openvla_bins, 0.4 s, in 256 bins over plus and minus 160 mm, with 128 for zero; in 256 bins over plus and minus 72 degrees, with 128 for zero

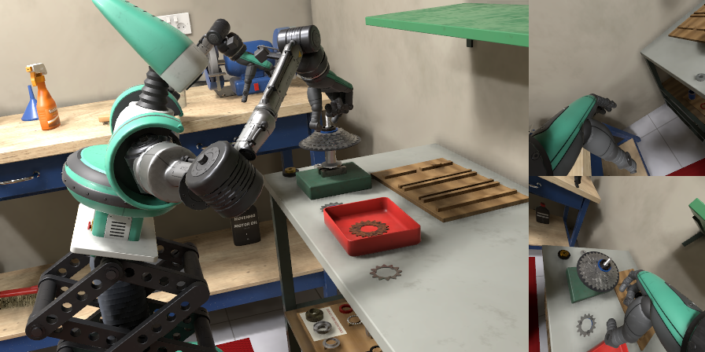R 132 -103 1236, 11 94 32, 57 -33 76, 35, tips 15 12 111, 15 82 112, 6 43 74, -10 40 65, -21 40 58. L -1 -236 1712, 12 94 32, -97 18 -18, 96, tips 15 12 123, 21 -106 124, 4 -106 125, -13 -107 122, -28 -104 102. Base. Camera 1315, -12 -94 -32

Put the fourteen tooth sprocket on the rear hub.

134 199 135 127 129 128 94 128 128 128 128 128 128 128 128 128 128 128 128 128 127 129 128 128 128 128 128 128 255 128 128 128 128 128 128 128 128 128 128 128 128 128 128 128 128 128 128
